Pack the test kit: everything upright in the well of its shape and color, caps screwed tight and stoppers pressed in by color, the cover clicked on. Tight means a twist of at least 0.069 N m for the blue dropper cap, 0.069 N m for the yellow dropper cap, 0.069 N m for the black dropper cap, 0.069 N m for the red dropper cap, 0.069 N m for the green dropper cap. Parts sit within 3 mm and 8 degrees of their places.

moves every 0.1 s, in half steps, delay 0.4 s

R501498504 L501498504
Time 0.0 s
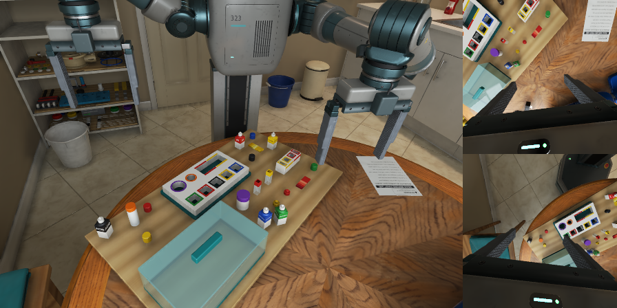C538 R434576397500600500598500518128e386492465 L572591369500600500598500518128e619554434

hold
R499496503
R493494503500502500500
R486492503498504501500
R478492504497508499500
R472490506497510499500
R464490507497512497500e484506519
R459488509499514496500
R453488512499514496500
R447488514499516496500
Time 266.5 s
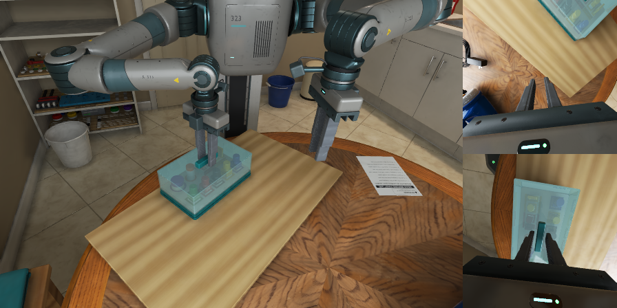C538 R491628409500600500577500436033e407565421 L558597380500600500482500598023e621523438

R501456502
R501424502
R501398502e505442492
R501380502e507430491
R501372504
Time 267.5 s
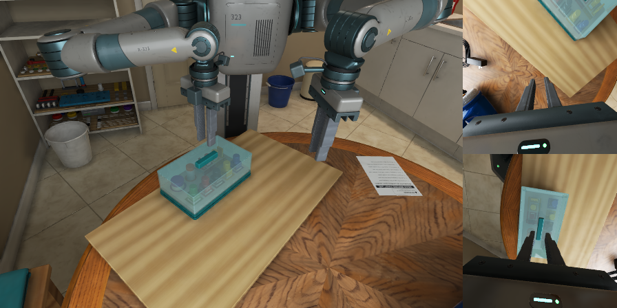C538 R490608409500600500577500436028e407555420 L558597380500600500482500598023e621523438

hold
hold
R501498502
hold
hold
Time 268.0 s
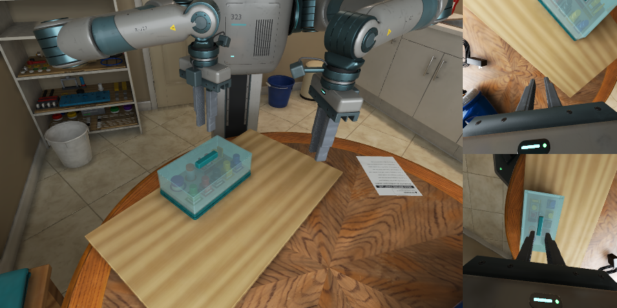C538 R491598409500600500577500436028e408548419 L558597380500600500482500598023e621523438

hold
hold
hold
hold
hold
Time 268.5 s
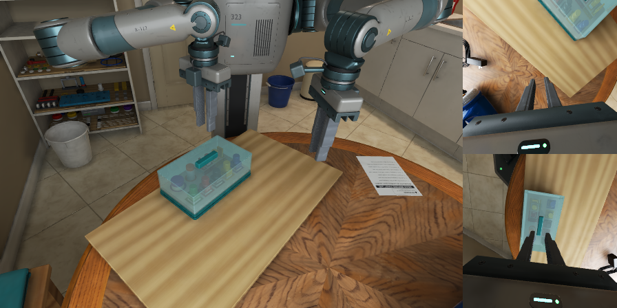C538 R491598409500600500577500436028e409548419 L558597380500600500482500598023e621523438

hold
hold
hold
hold
hold
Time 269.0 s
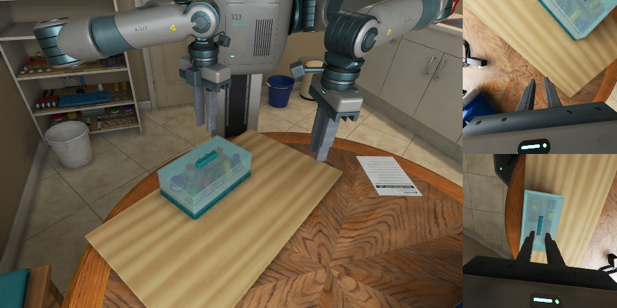C538 R490598409500600500577500436028e409548419 L558597380500600500482500598023e621523438

done
